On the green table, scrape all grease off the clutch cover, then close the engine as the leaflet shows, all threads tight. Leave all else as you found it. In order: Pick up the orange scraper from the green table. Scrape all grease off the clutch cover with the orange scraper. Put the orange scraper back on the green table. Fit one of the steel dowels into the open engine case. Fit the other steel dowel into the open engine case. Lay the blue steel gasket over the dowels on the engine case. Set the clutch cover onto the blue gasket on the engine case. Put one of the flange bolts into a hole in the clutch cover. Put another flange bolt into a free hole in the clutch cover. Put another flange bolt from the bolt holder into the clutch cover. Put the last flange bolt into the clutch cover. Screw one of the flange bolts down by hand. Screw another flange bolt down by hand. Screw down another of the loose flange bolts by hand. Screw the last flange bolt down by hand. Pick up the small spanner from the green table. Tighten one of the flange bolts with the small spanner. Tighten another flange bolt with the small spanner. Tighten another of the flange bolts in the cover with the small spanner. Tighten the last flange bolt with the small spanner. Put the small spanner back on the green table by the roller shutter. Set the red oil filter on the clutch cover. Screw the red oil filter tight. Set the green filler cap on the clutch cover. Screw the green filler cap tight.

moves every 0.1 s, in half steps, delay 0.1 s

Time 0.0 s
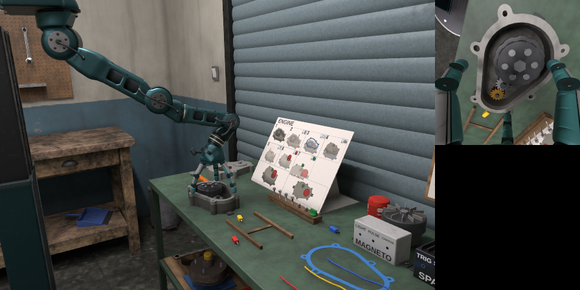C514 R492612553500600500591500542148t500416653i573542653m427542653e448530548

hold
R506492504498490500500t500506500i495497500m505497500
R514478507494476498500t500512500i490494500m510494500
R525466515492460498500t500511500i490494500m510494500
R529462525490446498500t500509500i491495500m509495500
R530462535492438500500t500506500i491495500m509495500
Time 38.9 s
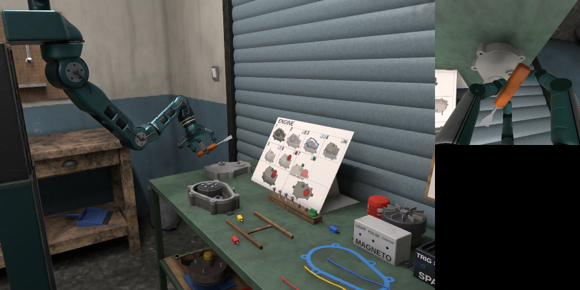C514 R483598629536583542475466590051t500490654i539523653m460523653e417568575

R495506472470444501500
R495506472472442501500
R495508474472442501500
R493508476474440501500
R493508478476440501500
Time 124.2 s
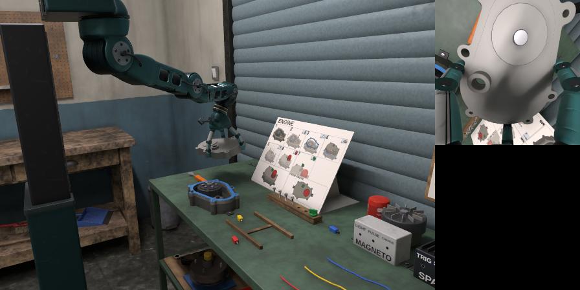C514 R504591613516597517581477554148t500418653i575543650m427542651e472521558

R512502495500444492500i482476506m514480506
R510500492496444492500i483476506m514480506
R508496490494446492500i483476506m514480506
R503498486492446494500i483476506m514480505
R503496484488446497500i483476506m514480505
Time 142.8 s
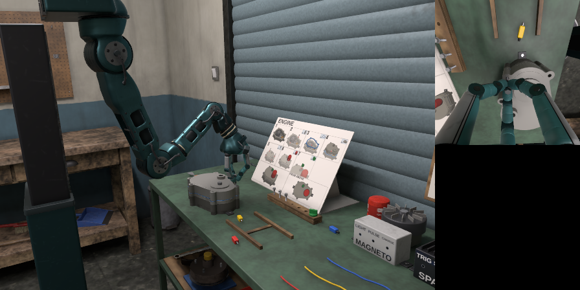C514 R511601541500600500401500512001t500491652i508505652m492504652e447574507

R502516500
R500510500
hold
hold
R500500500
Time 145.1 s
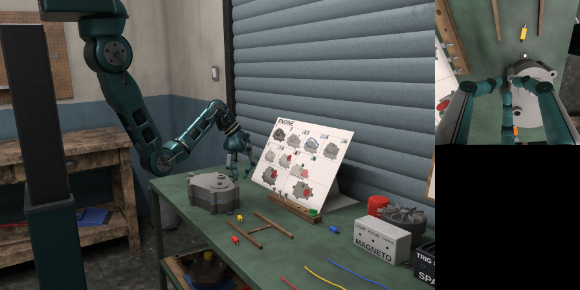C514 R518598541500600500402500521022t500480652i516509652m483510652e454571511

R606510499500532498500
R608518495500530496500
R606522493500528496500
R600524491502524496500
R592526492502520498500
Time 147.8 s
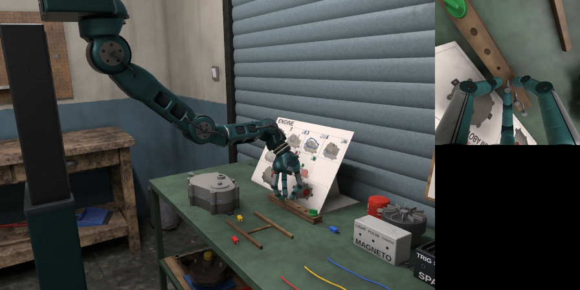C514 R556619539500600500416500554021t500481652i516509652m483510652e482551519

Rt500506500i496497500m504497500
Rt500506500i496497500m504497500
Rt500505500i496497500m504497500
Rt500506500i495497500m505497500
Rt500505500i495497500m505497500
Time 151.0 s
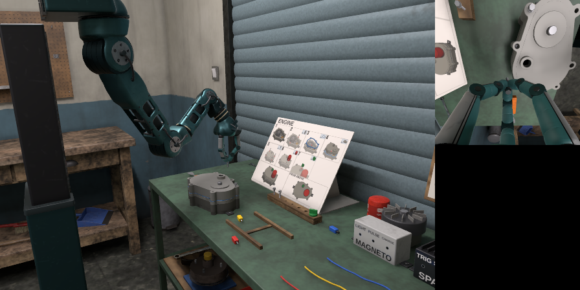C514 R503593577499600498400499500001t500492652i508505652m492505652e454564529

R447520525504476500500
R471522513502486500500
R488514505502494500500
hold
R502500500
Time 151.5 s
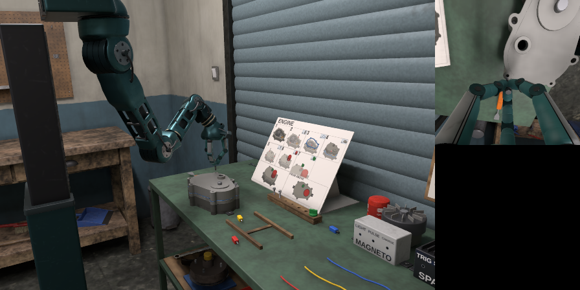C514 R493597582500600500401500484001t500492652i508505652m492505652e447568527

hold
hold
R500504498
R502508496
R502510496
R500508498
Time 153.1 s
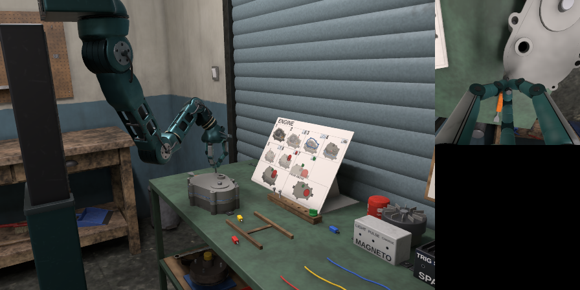C514 R493600581500600501401501484001t500492652i508505652m492505652e446569525

R500502500
R500500500
Ri491496495m509496495
R502502502i491496495m509496495
Ri491496495m509496495
R500504502i491497496m509496496
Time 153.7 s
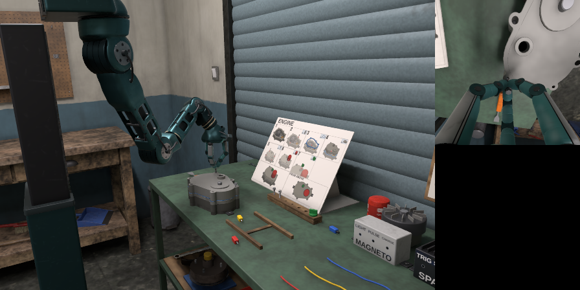C514 R493600581500600501401500484001t500492652i508505652m492505652e446569526

R500506500i491497496m509496496
R500508500i491497496m509496496
R500510500i491497495m509496495
R500512500i491497495m509496495
Ri491497495m509496495
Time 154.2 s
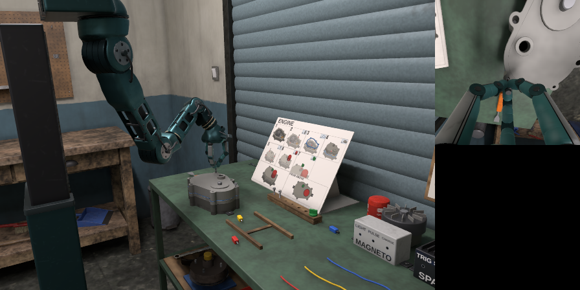C514 R493600581500600501401501484001t500492652i508505652m492505652e446569526

Ri491497496m508497496
R502510500i491497496m508497496
Ri491497496m508497496
Ri491497496m508497496
Rt500504498i491497496m509497496
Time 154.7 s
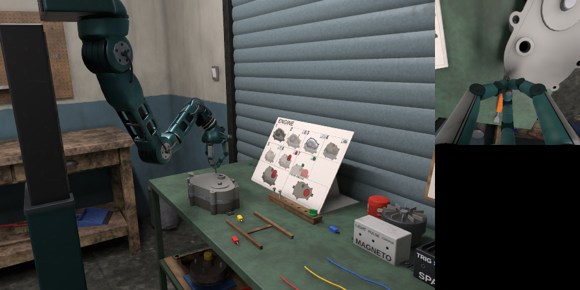C514 R493600581500600501401501484001t500492652i508505652m492505652e446569525

Ri491497496m509497496
R500506500i491497496m509497496
R500502500i491497496m509497496
R502502500i491497495m509497495
R504504500i490497495m509497495
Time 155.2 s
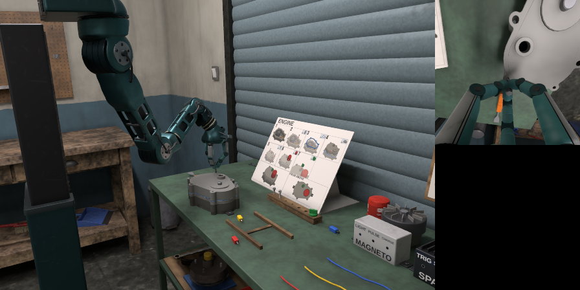C514 R493600581500600501401500484001t500493652i508505652m492505652e446569525

Ri491497495m509497495
R500506500i491497496m509497496
R500508500i491497496m509497496
R500510500i491497496m509497496
R502512500i491497495m509497495
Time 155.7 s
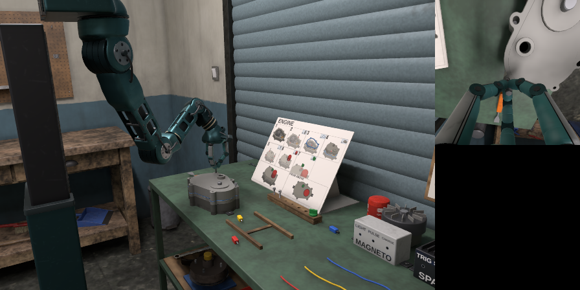C514 R494600581500600501401500484001t500493652i508505652m492505652e446569525

R502512500i491497495m509497495
R502512500i491497496m509497496
Ri491497496m509497496
Ri491497496m509497496
Ri490497496m509497496
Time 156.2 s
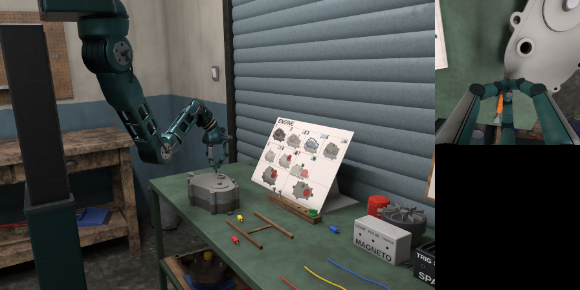C514 R494601581500600501401501484001t500493651i508505652m492505652e446569525

Ri490497496m509498496
Ri490497495m509498496
R500510500i490497495m509498496
R500516500i490497495m509498496
R500522500i490497495m509498496
R502526500i490497495m509498496
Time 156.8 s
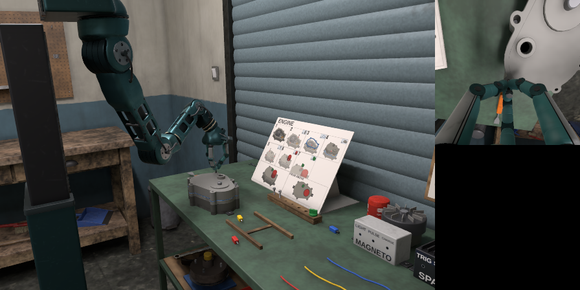C514 R494603581500600501401500484001t500493651i508505652m492505652e446569525

R502524500i490497495m509498496
R502516500498500500500t500503499i490497495m509498496
Ri490497495m509498496
Rt500502499i490497495m509498496
Ri490497495m509498496
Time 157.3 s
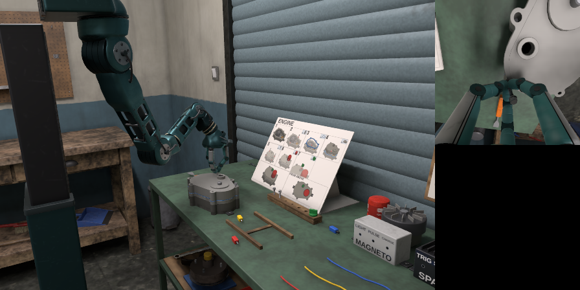C514 R494605581500600500401500484001t500493651i509505652m492505652e446569524

R502502502i490497495m509498496
Ri489497495m509498496
Ri489496495m509498496
Ri489497495m509499496
R500502500i489496495m509499496
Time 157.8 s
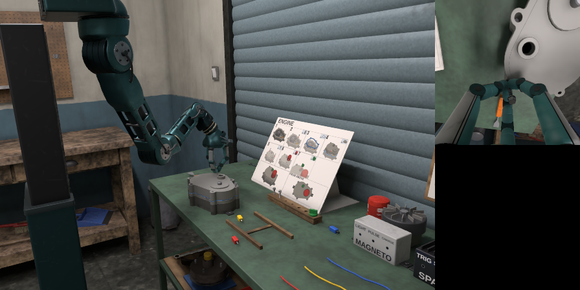C514 R494605582500600500401500484001t500493651i509505652m492505652e446569525

R500500500i489496495m509499496
Ri489496495m510499496
Ri489496494m510499496
Rt500502499i489496494m510499496
R500500500i489496494m510499495
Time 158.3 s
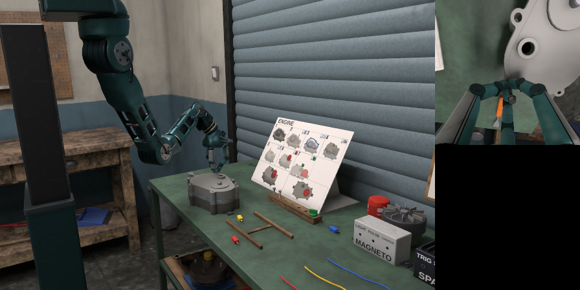C514 R494605581500600500401500484001t500493651i509505652m492505652e446569525

Ri489497494m510499495
Ri489497494m510499495
Ri489497494m510499496
Rt500502499i491497495m508499496
Rt500501500i496499499m503500499
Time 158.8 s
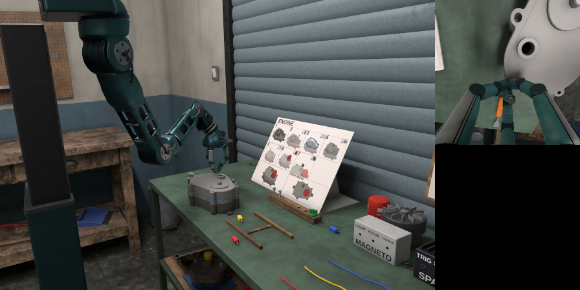C514 R494605581500600500401500484001t500493651i508505652m492505652e446569525

Rt500499500i501500500m499500500
hold
Rt500498500i501501500m499501500
Rt500497500i502501500m498501500
Rt500494500i504502500m496502500
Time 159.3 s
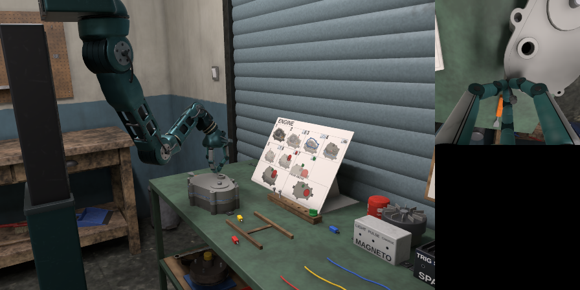C514 R494605582500600500401500484005t500491652i510506653m490506652e446569525

Rt500491500i506504499m493504500
Ri505503500m495503500
Rt500495501
hold
Rm499501500
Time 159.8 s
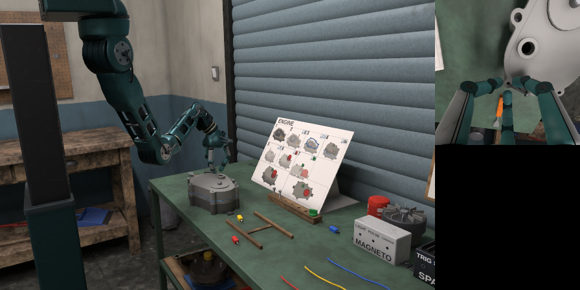C514 R494605582500600500401500484021t500481652i516509652m484509652e446569525

hold
R500488500
R502474498
R524470491500510502500
R551474481498524504500
R577484470498534502500
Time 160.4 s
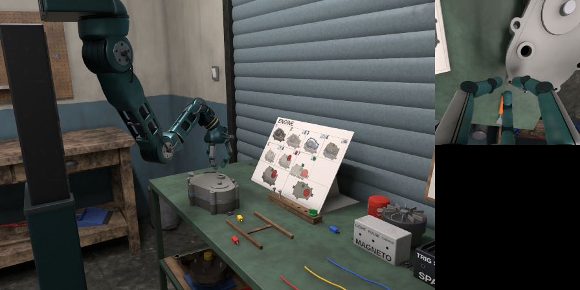C514 R499599579499600500400499493022t500481653i516509652m483510652e450567527

R590498458498536500500
R596508449498536500500
R595510445498536498500
R593512443498534498500
R593516441498530496500
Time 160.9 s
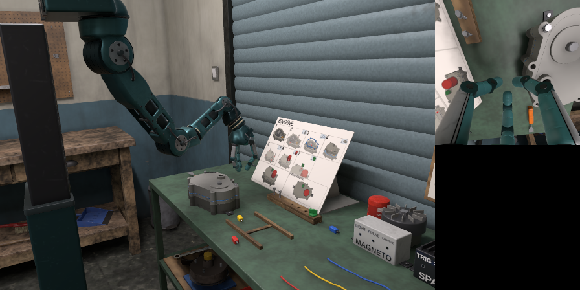C514 R521600568498600498403499523022t500481653i516509652m483510652e460563527

R593516441500528496500
R591518439500528496500
R585520442502526496500
R577520446502524498500
R556522459502518498500
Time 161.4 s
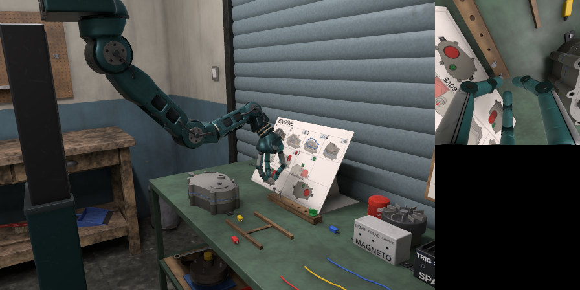C514 R546605552499600499412500547022t500481653i516509652m483510652e474556524

R533526476502512498500
R512520491
hold
R500500500
R500500500500500500500
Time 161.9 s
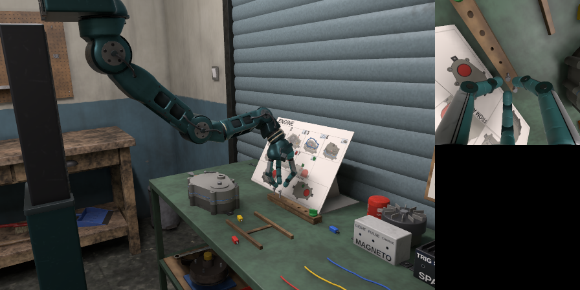C514 R552610547500600500416500554022t500481653i516509652m483510652e480552523

hold
hold
R500496500
R500486500e500484502
R500470500e500466502
R500454500e500456502
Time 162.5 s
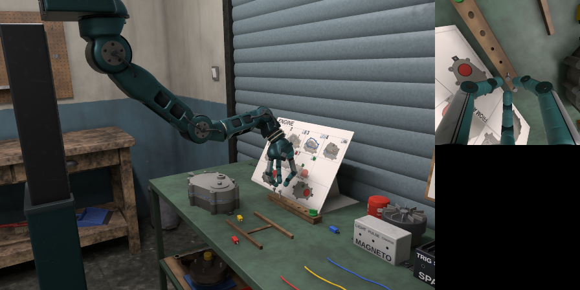C514 R552608547500600500416500554022t500481653i516509652m483510652e480551523

R498448500e500456500
R498448500e500456500
R500454500e500456502
R500468500e502456502
R500484500e500472500
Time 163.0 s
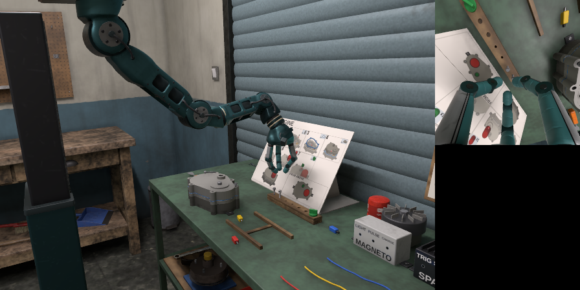C514 R552595547500600500416500554022t500481653i516509652m483510652e480539523

Re500492500
hold
hold
hold
hold
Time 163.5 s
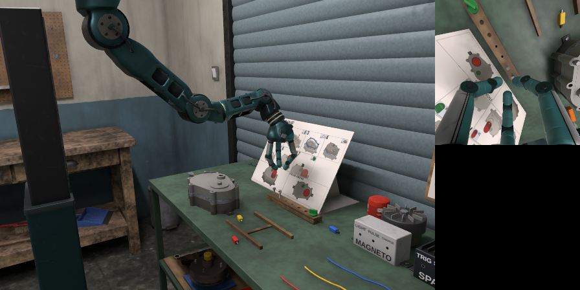C514 R552593547500600500416500554022t500481653i516509652m483510652e480535523

Rt500492503i507504503m493504503
R500500500t500473506i525514506m476514506
Rt500449504i543525504m458524504
Rt500448498i548527497m453527498
Rt500464494i535520494m465520494
Rt500480494
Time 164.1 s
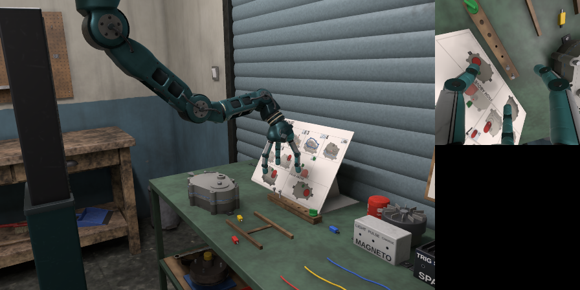C514 R552593547500600500416500554126t500427657i561535657m439535657e480535523

Rt500491497
hold
hold
R488494507500504500500t500506500i498499499m502499500
R475488513498508498500t500514500i493496499m507496500
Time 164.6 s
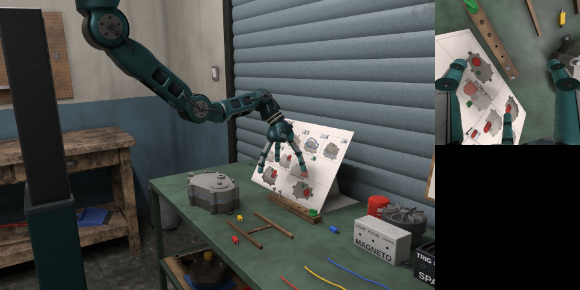C514 R552593547500600500416500554148t500414652i573542653m428542652e480535523

R453490526498508498500t500513500i490494500m511494500
R434496537498508500500t500510500i490494500m510494500
R422498546498508502500t500506500i490494500m510494500
R416500550498506502500t500505500i490494500m510494500
R414502548t500505500i490494500m510494500
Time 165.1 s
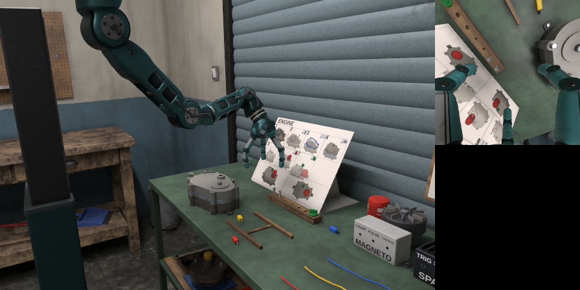C514 R534592558501600498420501560116t500432653i557533653m444533653e469542527

R414502548498502504500t500506500i490494500m510494500
R414502546t500507500i490494500m510494500
R412502544t500508500i490494500m510494500
R410504542t500508500i490494499m510494498
R410504542500498502500t500509500i490494494m510494493
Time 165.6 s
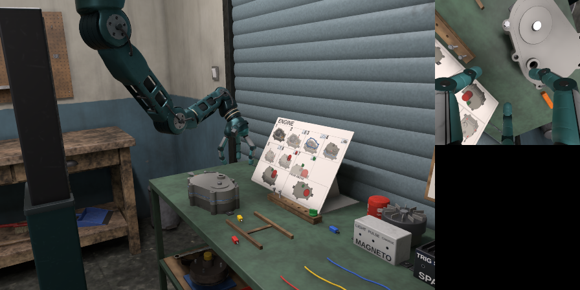C514 R512592569499600498421501561088t500442653i543525653m457525653e459545530

R410506540502498502500t500509500i490494490m510494489
R412508536t500509500i489494486m511494487
R417512528502502500500t500512493i490494489m510494490
R427518522502504500500t500512490i491495494m509495495
R447524513502504500500t500511487i492495498m508495498
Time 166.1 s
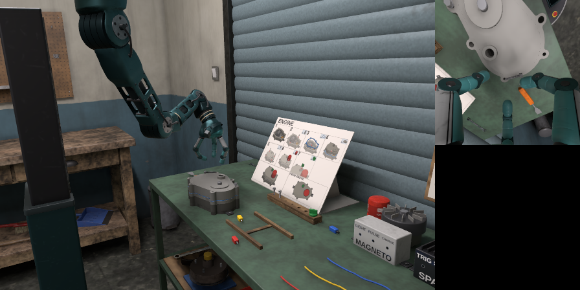C514 R489595579500600499421501561052t500458649i526515637m474515638e448549532

R470524505t500512489i495497499m505497499
R488516501500502500500t500510494i496498500
Rt500507497
Rt500505499
R500498500t500504500
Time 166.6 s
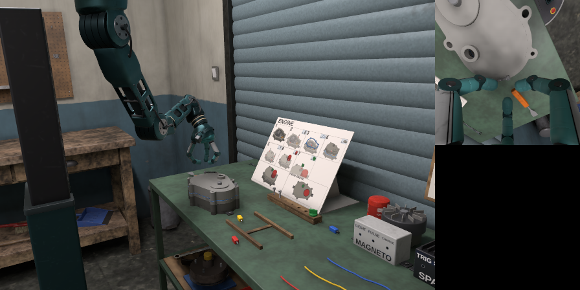C514 R483599580500600500422501563031t500473637i519511637m480512636e444550531

Rt500498500i498499499m503498499
Rt500502500i500500499m501500500
Ri501500500
hold
hold
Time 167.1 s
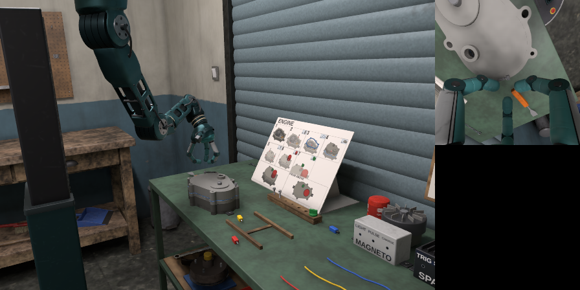C514 R483598580500600500422500563028t500477636i519511636m481511636e444550531

R500508498500502502500
R502514496500506502500
R502520498500512500500
R500524500500518500500
R500524500500518500500
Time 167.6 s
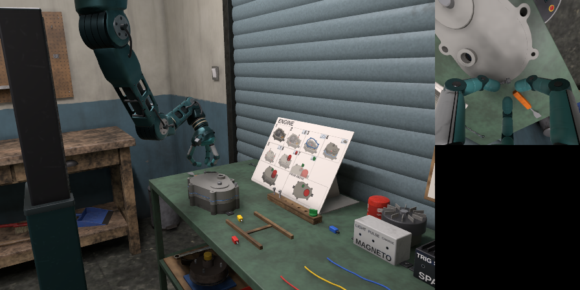C514 R483602580500600500426500568028t500477636i519511636m481511636e444550531

R500522498500514500500
R500520500500510500500
R500516500502506500500
R500514500
R500512500
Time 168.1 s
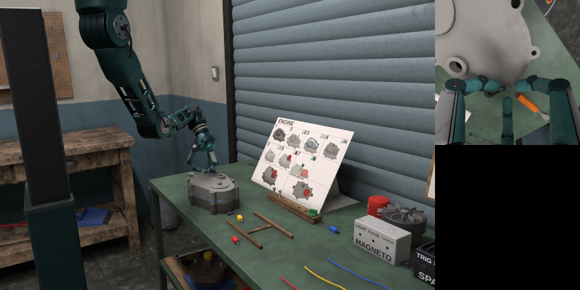C514 R483607580500600500434499575028t500477636i519511636m481511636e445549532

R500510500
R500506500
R500504500
hold
R500502500
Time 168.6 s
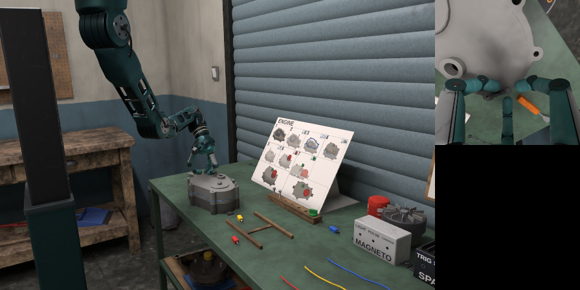C514 R483609580500600500434499575028t500477636i519511636m481511636e445549532

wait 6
Rt500504500i496498500m504498500
hold
Rt500504500i496497500m504498500
Rt500504500i496497500m504498500
Ri496497500m504498500
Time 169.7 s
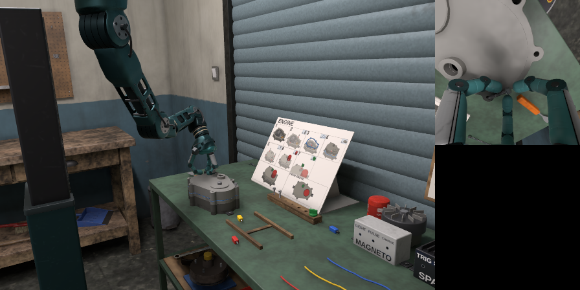C514 R483609580500600500434499575020t500481636i516509636m484509636e445549532

Rt500503500i496497500m504498500
Rt500504500i496497500m504498500
Ri496497500m504498500
Rt500504500i495497500m504498500
Rt500501498i497498497m503498497
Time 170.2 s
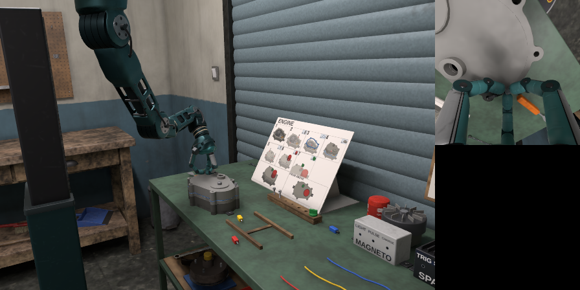C514 R483609580500600500434499575009t500486636i511506637m489506637e445549532

Rt500504496i493496494m507496494
Rt500506495i490494491m510494491
Rm509495493
Rt500505497i492495494m507496495
Rt500503498i494496495m505497497
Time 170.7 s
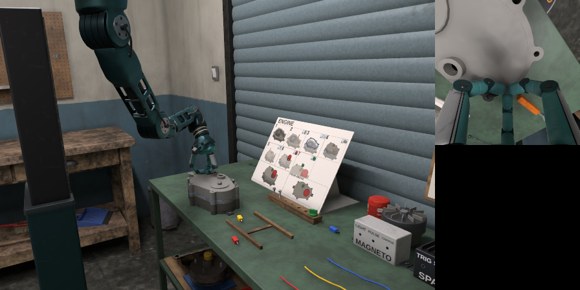C514 R483610580500600500434499575006t500487635i509505636m491505635e445549532

hold
hold
Rm505497497
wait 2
R500498498
R500496498
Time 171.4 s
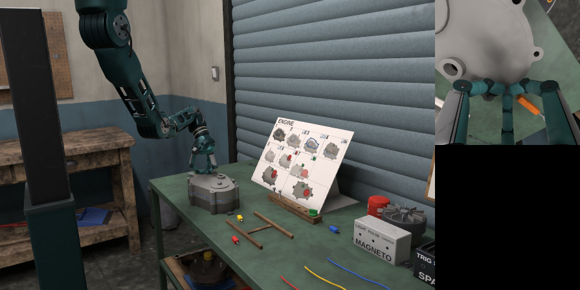C514 R483609580500600500434499575007t500487635i510506636m491505635e445549532

R502494496
R504492494
R506492490
R505490488498496500500
R505486488498492500500
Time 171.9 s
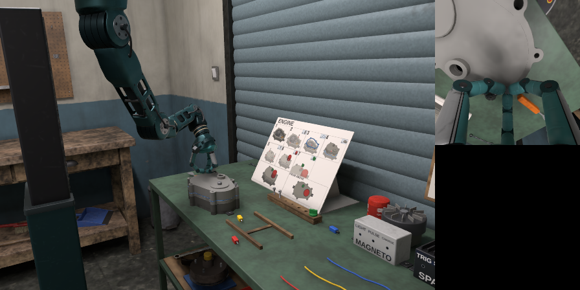C514 R484608578500600501434499575007t500487635i509505636m491505635e445550531

R506482490500488500500
R506480492500484500500
R504482494500482500500
R502490496
hold
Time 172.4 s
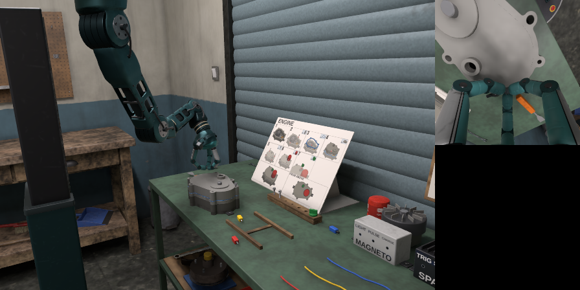C514 R485603576499600500425500566007t500487635i509505636m491505635e444552528

hold
hold
hold
R502488504504504496500
R506476506508510492500
R511478511517522483500
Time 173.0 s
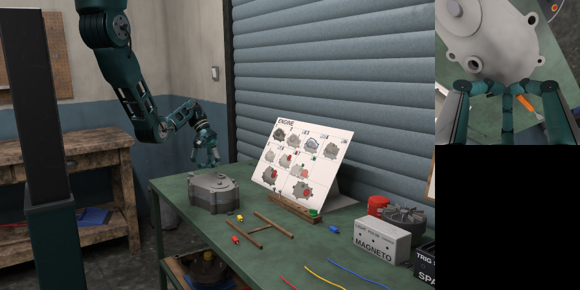C514 R486601576502600502426500567007t500487635i509505636m491505635e444552528

R517486517525532477500
R519492517529538475500
R519496515529540477500
R517500513529540479500
R515500511529540481500i494495495m504497497
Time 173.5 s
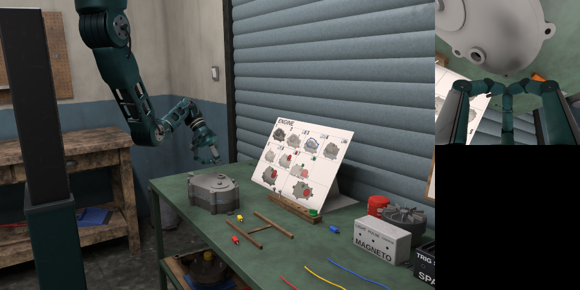C514 R491598581526594520450495587007t500487635i509505636m491505635e442554525

R513498511531542480500i494495495m504497497
R512498509531542482500i494495495m504497497
R510498506531542484500i494495495m504496497
R506494506531542484500i494495495m504496497
R504492504531542484500i494495495m504496497
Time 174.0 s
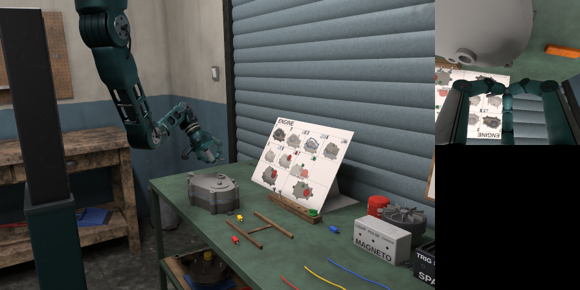C514 R495598583551580530484474595007t500487635i509505636m490505636e439555522

R502490502533542486500i494495495m504496497
R500488502533542488500i494495495m504496497
R498486502533542488500i494495495m504496497
R496482500531542488500i495495495m504496497
R494482498531542488500i495495495m504496497
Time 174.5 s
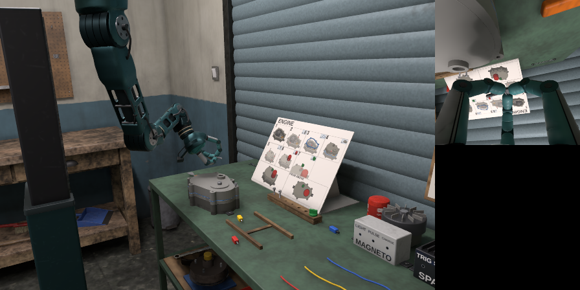C514 R495594584572563528515447583007t500487635i509505636m490505636e436556520

R490480496533542488500i494495494m505496496
R488480493533542488500i494495494m505496496
R486480493533542488500i494495495m505496497
R484480491533542488500i494495495m505496497
R482480491533542486500i494495495m505496497
